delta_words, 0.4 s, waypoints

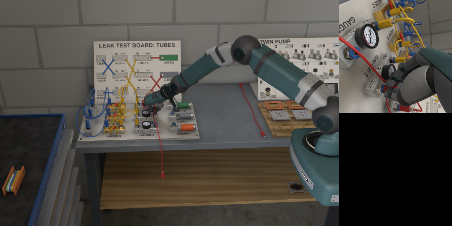R -61 927 1566, 5 85 53, -99 -1 10, 3, tips 14 36 124, 22 52 124, 4 56 126. Base. Camera 1797, 0 52 86, 100 0 0

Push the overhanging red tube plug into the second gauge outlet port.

R right 0 tipaway 0 close 3t504527488i498489495m501484492 B500500500
